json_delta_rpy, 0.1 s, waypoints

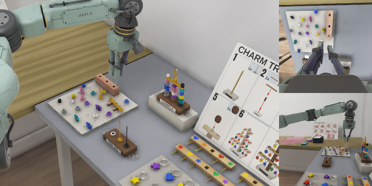R 781 47 120, -6 12 -99, 96 -25 -9, 13. Base. Camera -168 -657 935, 67 43 -61, 56 -83 2

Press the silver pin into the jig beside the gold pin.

{"arm": {"position": {"x": 14.9, "y": 11.2, "z": -5.3}, "rotation": {"roll": -1.6, "pitch": -1.4, "yaw": -0.2}}, "base": {"forward": -0.2, "left": 0.0, "turn_left": 0.0}}
